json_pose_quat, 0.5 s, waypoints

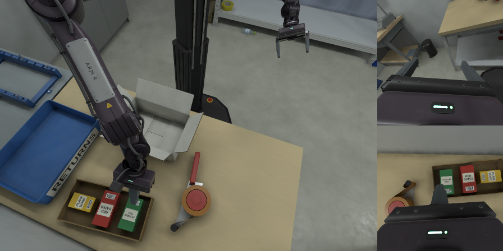R 395 -643 161, 31 -43 -85, -80 -60 1, 0. L 289 299 154, 72 -54 -43, -69 -58 -43, 110. Base. Camera 577 -576 834, -37 30 -88, 63 78 1
{"right": {"position": [0.395, -0.643, 0.161], "rotation": [0.125, 0.860, -0.429, 0.244], "gripper": 0.000}, "left": {"position": [0.289, 0.299, 0.154], "rotation": [0.038, 0.714, -0.454, 0.532], "gripper": 0.110}, "base": [0.000, 0.000, 0.000]}

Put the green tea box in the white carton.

{"right": {"position": [0.374, -0.656, 0.098], "rotation": [0.126, 0.856, -0.437, 0.245], "gripper": 0.038}}
